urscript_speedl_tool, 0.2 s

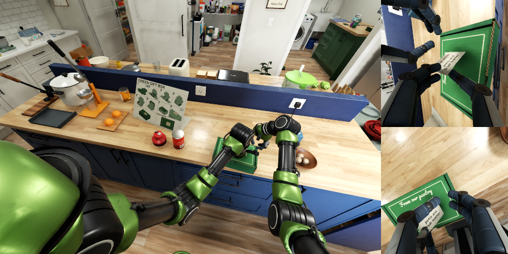R 356 662 529, 8 98 16, 77 4 -64, 15, tips 0 -17 146, 12 15 147, -12 15 147. L 270 659 506, 40 68 61, -30 73 -62, 14, tips 0 16 146, 12 -15 146, -12 -14 146. Base. Head 25 45. Camera 1718, 0 71 71, 100 0 0

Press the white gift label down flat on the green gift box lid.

speedl(in_tool([0.000, 0.000, 0.000, 0.00, 0.00, 0.00]), a=5) # right
rq_move(226) # right
set_thumb([0.000, 0.000, 0.000]) # right
set_index([0.000, 0.000, 0.000]) # right
set_middle([0.000, 0.000, 0.000]) # right
speedl(in_tool([-0.004, 0.018, 0.022, 0.03, 0.02, 0.05]), a=5) # left
rq_move(228) # left
set_thumb([0.000, 0.000, 0.000]) # left
set_index([0.000, 0.000, 0.000]) # left
set_middle([0.000, 0.000, 0.000]) # left
set_base([0.000, 0.000, 0.00])
set_head([0.00, 0.00])
